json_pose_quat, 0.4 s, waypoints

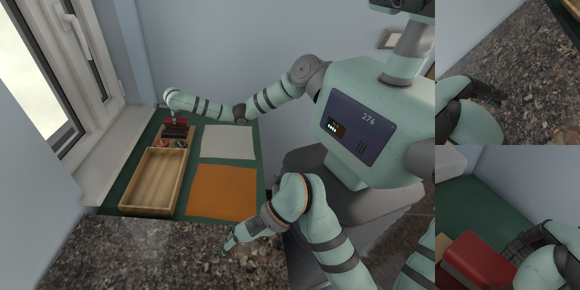R 469 -582 72, 15 -7 -99, -40 -91 0, 35, tips 13 14 105, 17 62 105, 3 62 105. L 421 114 154, 0 0 -100, -100 0 0, 81, tips 13 10 103, 18 -89 104, 3 -90 105. Base. Camera 550 298 663, -24 -71 -66, -95 33 0
{"right": {"position": [0.469, -0.582, 0.072], "rotation": [0.017, 0.975, -0.206, 0.082], "gripper": 0.035, "thumb": [0.013, 0.014, 0.105], "index": [0.017, 0.062, 0.105], "middle": [0.003, 0.062, 0.105]}, "left": {"position": [0.421, 0.114, 0.154], "rotation": [0.000, 0.707, -0.707, -0.002], "gripper": 0.081, "thumb": [0.013, 0.010, 0.103], "index": [0.018, -0.089, 0.104], "middle": [0.003, -0.090, 0.105]}, "base": [0.000, 0.000, 0.000]}

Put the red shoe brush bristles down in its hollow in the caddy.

{"right": {"position": [0.470, -0.581, 0.066], "rotation": [0.014, 0.975, -0.204, 0.083], "gripper": 0.020, "thumb": [0.014, 0.034, 0.101], "index": [0.018, 0.049, 0.102], "middle": [0.004, 0.054, 0.103]}, "left": {"position": [0.421, 0.114, 0.155], "rotation": [0.000, 0.707, -0.707, -0.001]}}
